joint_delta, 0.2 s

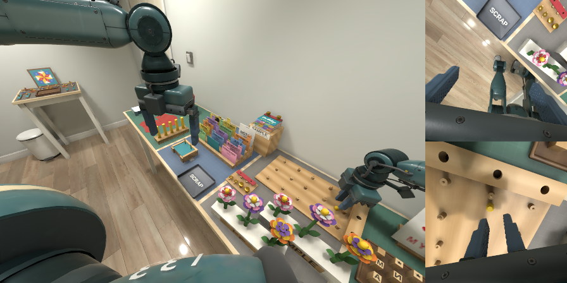R joints 87 49 -106 82 -89 72 -58, 514 -315 66, -1 0 -100, -100 -1 1, 23. L joints -29 130 51 119 127 -85 54, 353 222 341, 0 0 -100, 0 -100 0, 110. Torso joints 429. Base. Camera 110 29 550, 74 27 -62, 34 -94 0

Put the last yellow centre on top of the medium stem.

R489494503463505494469500 B500500500
